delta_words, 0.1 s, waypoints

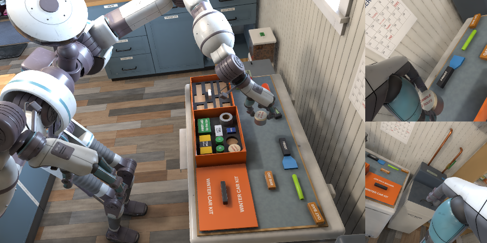R -299 601 426, 0 100 -1, 98 0 -19, 119, tips 21 -14 152, 30 130 154, 6 130 155. L 206 875 905, 9 98 17, -92 2 39, 27, tips 21 -25 153, 22 -90 155, 9 -55 79. Base. Camera 1018, -9 69 72, 99 13 0

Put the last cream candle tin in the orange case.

R right 0 tipaway 0t500500500i500500500 L left 60 up 10 near 10 tipaway 2 cw 17 close 15t501488498i502512498m500500500 B500500500
